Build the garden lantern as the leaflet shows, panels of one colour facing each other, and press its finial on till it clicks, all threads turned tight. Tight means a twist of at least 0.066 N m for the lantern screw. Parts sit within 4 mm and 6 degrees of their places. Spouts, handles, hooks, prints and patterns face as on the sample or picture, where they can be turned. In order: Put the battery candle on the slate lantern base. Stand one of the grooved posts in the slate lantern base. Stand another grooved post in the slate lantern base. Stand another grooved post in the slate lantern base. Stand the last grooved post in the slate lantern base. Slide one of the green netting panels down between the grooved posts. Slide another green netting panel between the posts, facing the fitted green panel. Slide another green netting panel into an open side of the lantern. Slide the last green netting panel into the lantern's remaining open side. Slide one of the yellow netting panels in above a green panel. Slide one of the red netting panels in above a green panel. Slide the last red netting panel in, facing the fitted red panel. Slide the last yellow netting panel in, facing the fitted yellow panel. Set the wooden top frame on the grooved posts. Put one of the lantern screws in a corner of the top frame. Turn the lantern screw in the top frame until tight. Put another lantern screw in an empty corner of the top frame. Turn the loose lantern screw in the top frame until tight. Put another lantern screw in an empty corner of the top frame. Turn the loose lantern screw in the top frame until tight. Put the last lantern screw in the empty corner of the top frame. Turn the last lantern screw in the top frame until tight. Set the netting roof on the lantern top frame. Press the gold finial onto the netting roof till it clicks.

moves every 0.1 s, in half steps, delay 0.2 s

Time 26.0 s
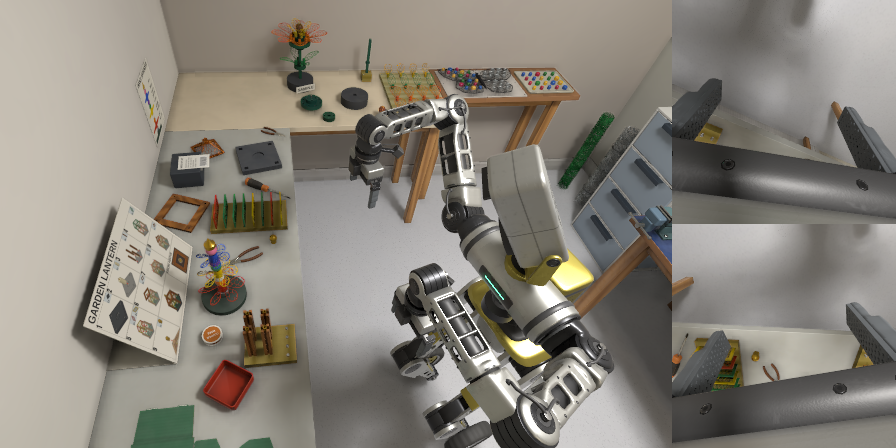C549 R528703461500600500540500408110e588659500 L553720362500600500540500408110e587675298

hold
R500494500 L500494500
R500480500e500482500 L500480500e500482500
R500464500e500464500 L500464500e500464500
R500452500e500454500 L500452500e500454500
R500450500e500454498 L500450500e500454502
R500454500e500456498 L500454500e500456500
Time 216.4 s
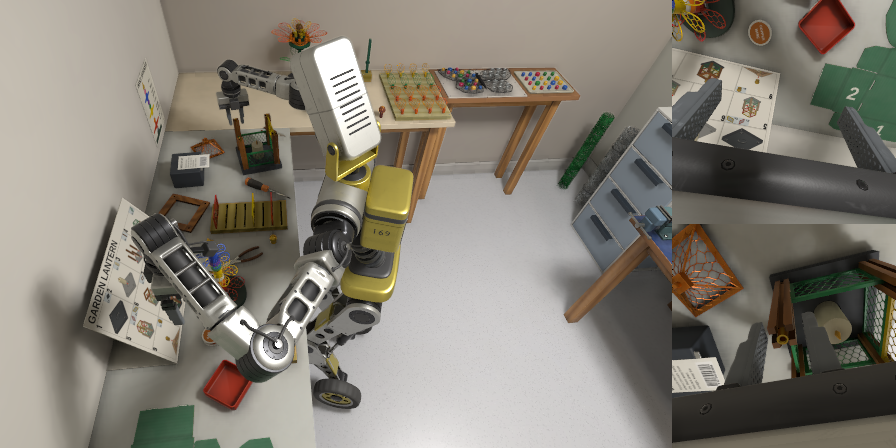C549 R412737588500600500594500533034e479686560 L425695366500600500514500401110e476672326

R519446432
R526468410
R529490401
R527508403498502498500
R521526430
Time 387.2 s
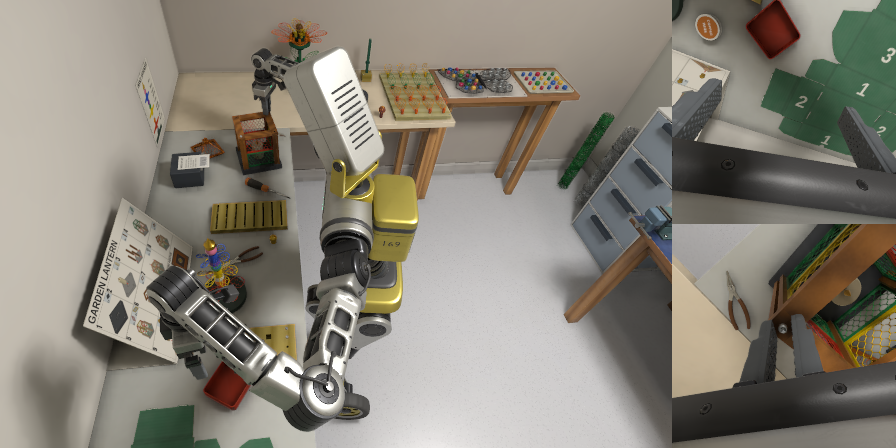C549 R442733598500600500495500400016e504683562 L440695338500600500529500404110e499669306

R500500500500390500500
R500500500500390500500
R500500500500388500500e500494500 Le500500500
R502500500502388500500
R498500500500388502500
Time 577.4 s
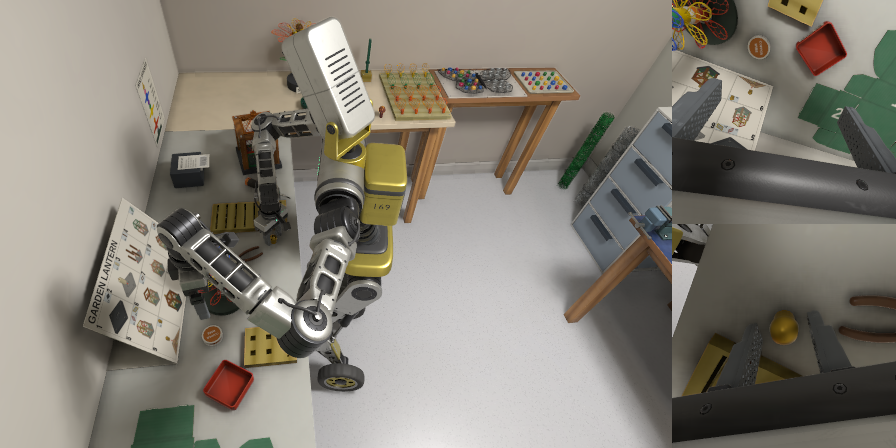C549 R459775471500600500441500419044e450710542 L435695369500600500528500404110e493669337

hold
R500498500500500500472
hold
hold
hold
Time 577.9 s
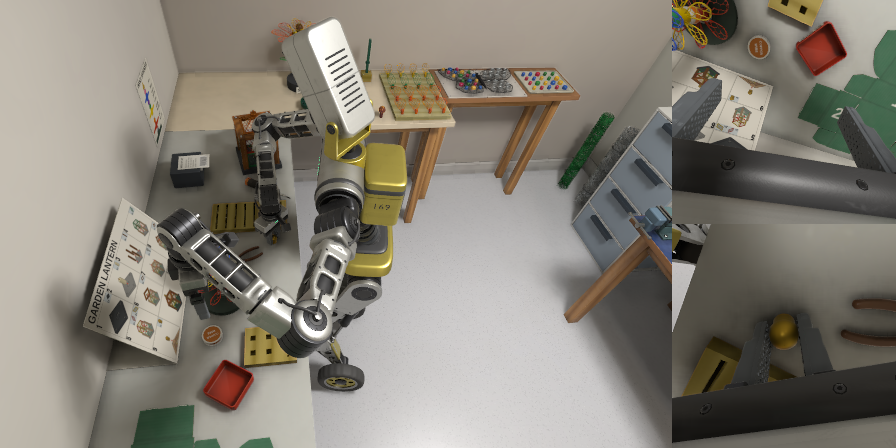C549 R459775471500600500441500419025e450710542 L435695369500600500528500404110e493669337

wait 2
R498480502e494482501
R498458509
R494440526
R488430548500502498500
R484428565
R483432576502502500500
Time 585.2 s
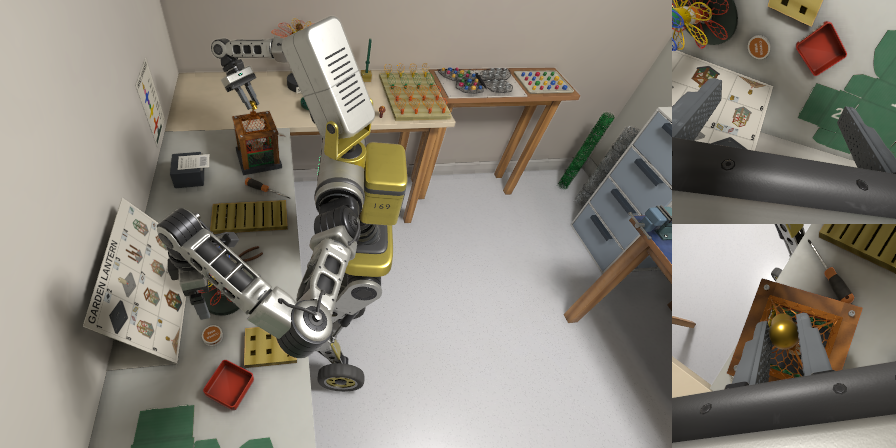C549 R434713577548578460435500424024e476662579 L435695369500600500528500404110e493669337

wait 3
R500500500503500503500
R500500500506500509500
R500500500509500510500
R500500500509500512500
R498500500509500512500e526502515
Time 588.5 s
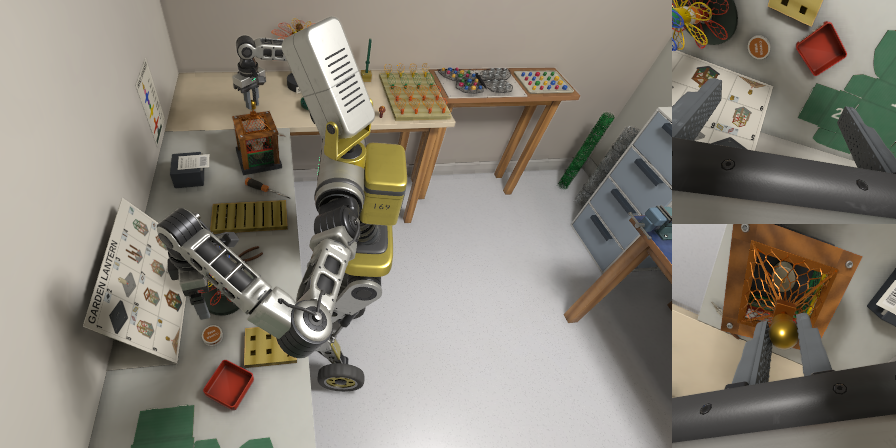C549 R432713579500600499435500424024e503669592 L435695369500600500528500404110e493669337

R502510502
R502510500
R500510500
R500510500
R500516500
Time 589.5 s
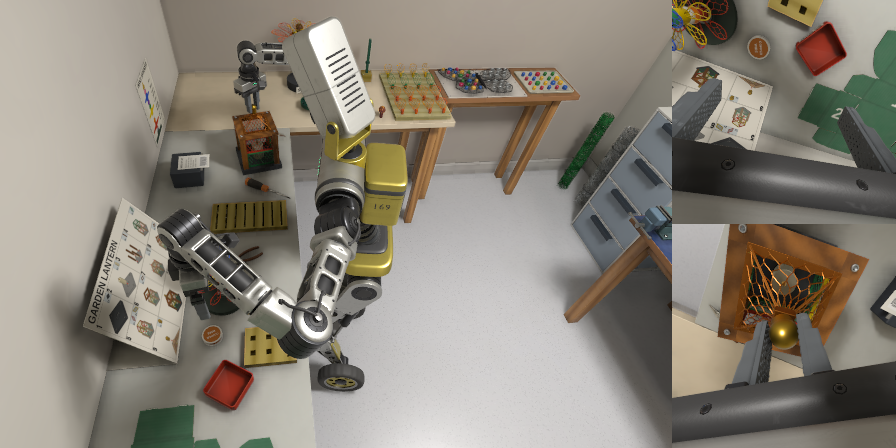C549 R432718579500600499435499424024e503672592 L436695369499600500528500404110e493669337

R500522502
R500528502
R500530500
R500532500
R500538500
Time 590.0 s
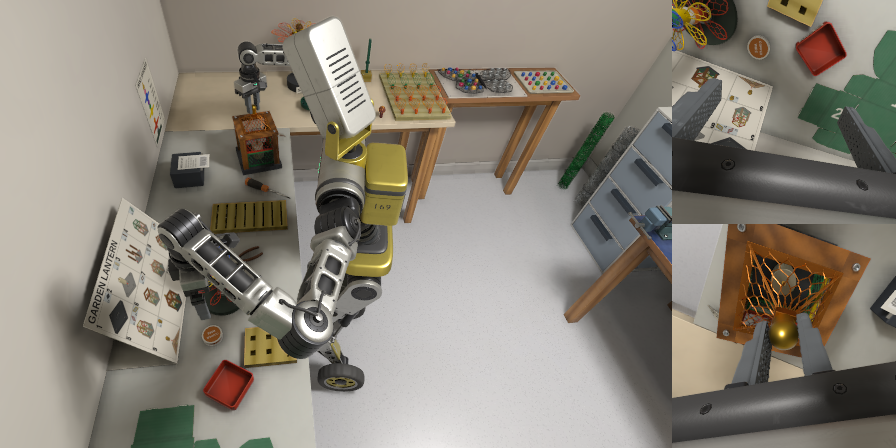C549 R432718579499600500435499424025e503672592 L436695369499600500528501404110e493669337

R500542500
R500546500
R500548500
R498502500 L495500503
hold
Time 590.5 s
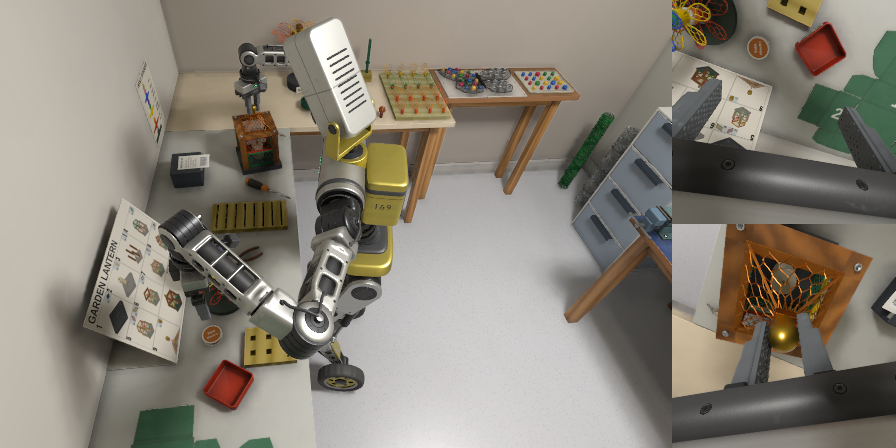C549 R432720579498600500435499424025e503672592 L436695368499600501528501404110e493669337

R496498501500500500500
hold
hold
hold
R502498500500500498519
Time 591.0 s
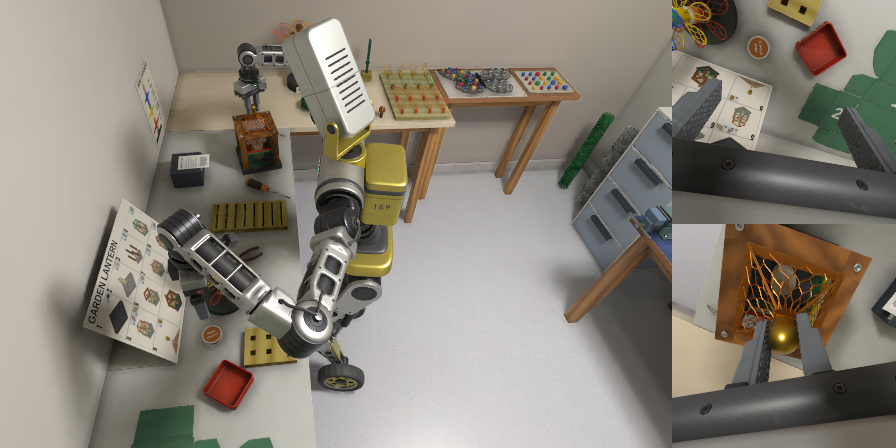C549 R432720579500600500435499424025e503672592 L435695369500600500528500404110e493669337

hold
hold
hold
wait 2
R500480500500500500526
R500458498
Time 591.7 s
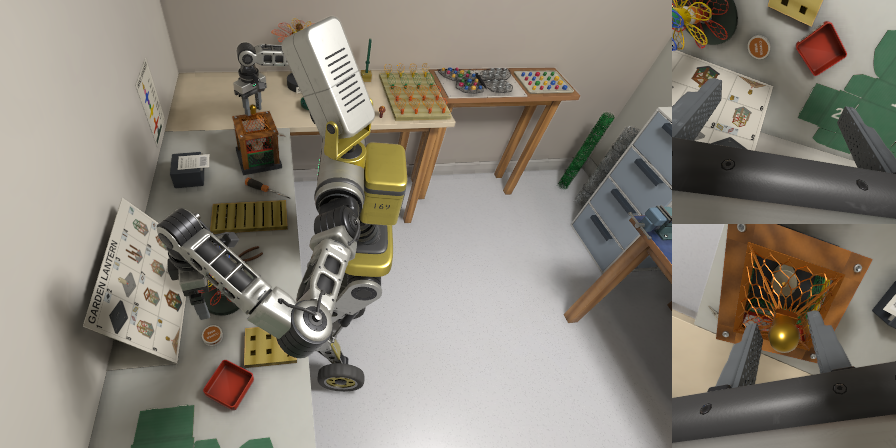C549 R432719579500600499435500424044e503672592 L435695369500600500528500404110e493669337

R500438492
R500430482
R498440455
R497458433
R497476433e481472490
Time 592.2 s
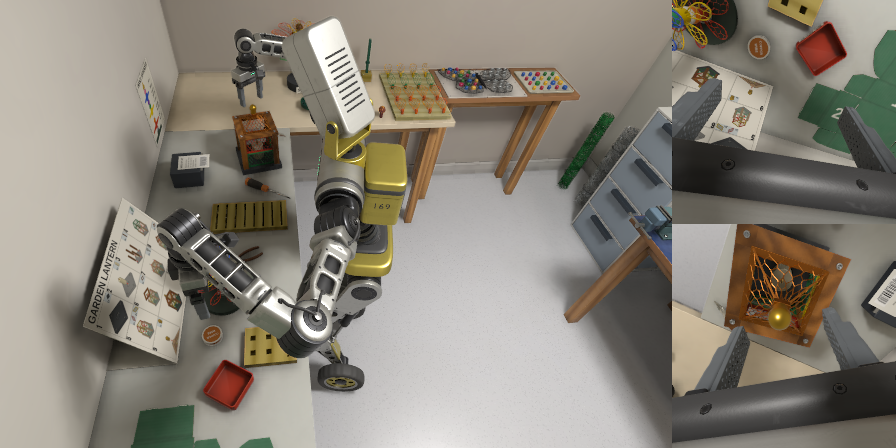C549 R432704574500600499435500424070e500667591 L436695369500600500528500404110e493669337

R499488449
R500496473
hold
hold
R500500500
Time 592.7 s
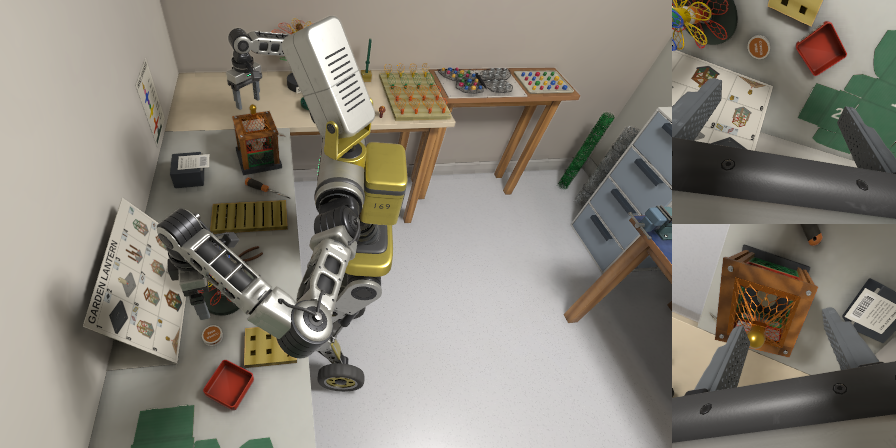C549 R432701563500600500435500424070e497663589 L435695369500600500528500404110e493669337

hold
hold
hold
hold
hold
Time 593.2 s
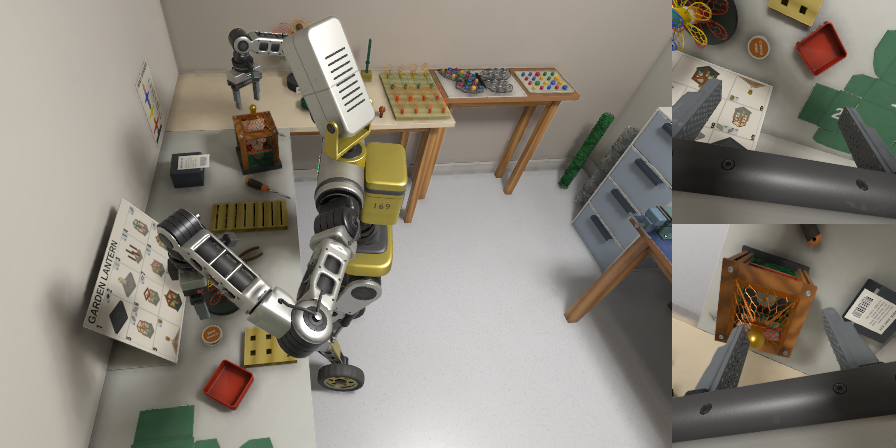C549 R432701563500600499435500424070e497663589 L435695369500600500528500404110e493669337

hold
hold
hold
hold
hold
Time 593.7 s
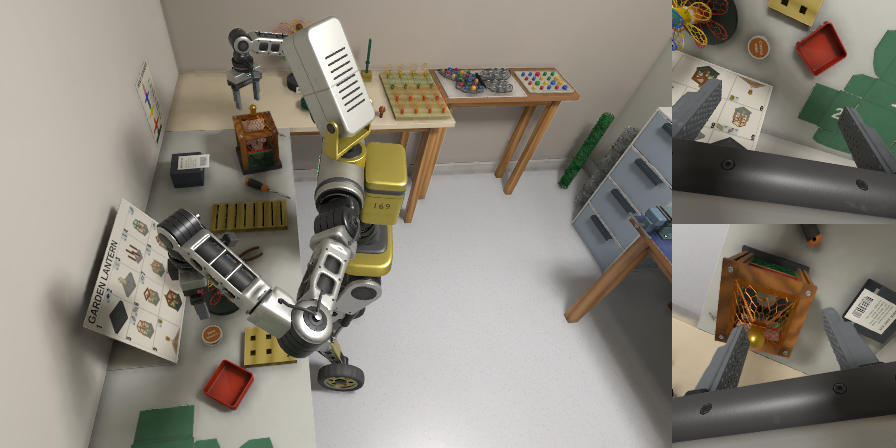C549 R432701563500600499435500424070e497663589 L435695369500600500528500404110e493669337

done
